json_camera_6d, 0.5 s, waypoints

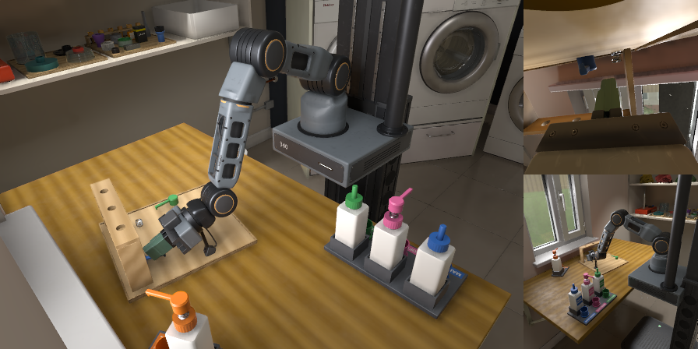R -244 172 825, -77 62 -17, 52 45 -73, 0. Base. Camera 647, -5 -83 -55
{"arm": {"position": [-0.244, 0.172, 0.825], "rotation": [0.372, 0.650, 0.663, 0.520, 0.445, -0.729], "gripper": 0.000}, "base": [0.000, 0.000, 0.000]}

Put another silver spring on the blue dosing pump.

{"arm": {"position": [-0.240, 0.186, 0.824], "rotation": [0.367, 0.652, 0.663, 0.525, 0.443, -0.727], "gripper": 0.000}, "base": [0.000, 0.000, 0.000]}
